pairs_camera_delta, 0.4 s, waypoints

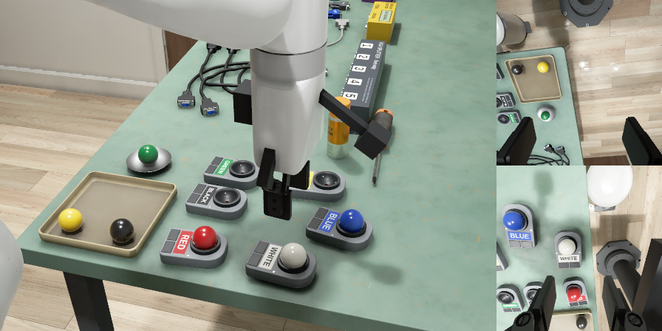R 44 23 676, 3 82 57, -40 53 -75, 51. L -370 -156 743, 3 82 57, -92 -20 34, 89. Camera 1364, -3 -82 -57

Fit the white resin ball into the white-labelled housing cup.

done
